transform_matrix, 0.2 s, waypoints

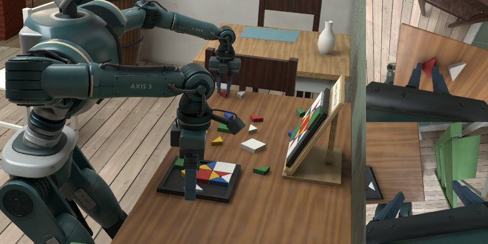R 386 -429 220, 0 0 -100, 0 -100 0, 110. L 429 590 23, 0 0 -100, 99 -11 0, 24. Base. Camera 449 -1470 818, -7 91 -41, 100 9 2
right matrix: 1.000 0.001 0.000 0.386 0.001 -1.000 -0.001 -0.429 0.000 0.001 -1.000 0.220; gripper: 0.110
left matrix: 0.110 0.994 0.005 0.429 0.994 -0.110 0.003 0.590 0.004 0.005 -1.000 0.023; gripper: 0.024
base: 0.000 0.000 0.000

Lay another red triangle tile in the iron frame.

left matrix: 0.109 0.994 0.006 0.428 0.994 -0.109 0.004 0.590 0.004 0.005 -1.000 0.033; gripper: 0.019
